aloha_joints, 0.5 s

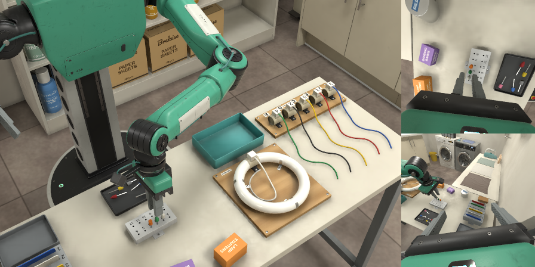R joints 12 67 28 135 -104 79 4, 488 -396 327, 84 24 -50, 41 -87 28, 110. L joints 79 -1 -75 69 -113 91 -23, 662 -125 88, 17 -10 -98, -99 -1 -17, 19. Torso joints 569. Camera 1302 -408 1048, -59 38 -71, 56 83 -1
[1.373, -0.011, -1.304, 1.212, -1.974, 1.587, -0.407, 0.17, 0.216, 1.177, 0.484, 2.360, -1.820, 1.381, 0.065, 1.00, 0.569]

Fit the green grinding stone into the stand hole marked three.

[1.343, 0.168, -1.296, 1.610, -2.204, 1.424, -0.200, 0.17, 0.214, 1.176, 0.485, 2.360, -1.821, 1.381, 0.064, 1.00, 0.569]
